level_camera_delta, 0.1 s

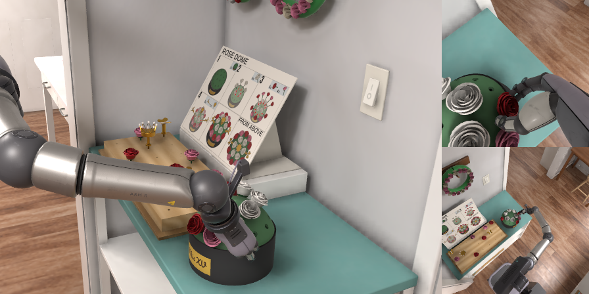R 50 545 845, -6 57 82, 64 65 -40, 36, tips 14 14 104, 20 62 105, 6 62 105, -8 37 46. Base. Camera 1503, 1 39 92, 100 -3 0

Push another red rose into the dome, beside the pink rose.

R500503503500500500486t499500500i500500501m500500501r500500500 B500500500
